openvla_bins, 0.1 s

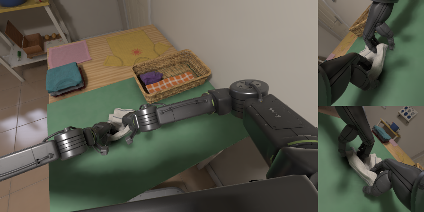R -118 99 606, -5 62 79, -72 -57 40, 30, tips 12 18 105, 18 61 106, 3 61 105, -11 61 102, -24 63 92. L -197 129 585, 6 59 81, -18 80 -57, 30, tips 13 -18 104, 17 -60 105, 3 -60 105, -11 -61 103, -23 -63 91. Base. Head -8 55. Camera 1373, 0 -57 -82

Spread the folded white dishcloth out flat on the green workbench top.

130 122 124 130 128 128 95 128 128 128 128 128 128 128 128 128 128 128 128 128 128 128 126 124 123 130 127 128 95 128 128 128 128 128 128 128 128 128 128 128 128 128 128 128 128 128 128 128 128
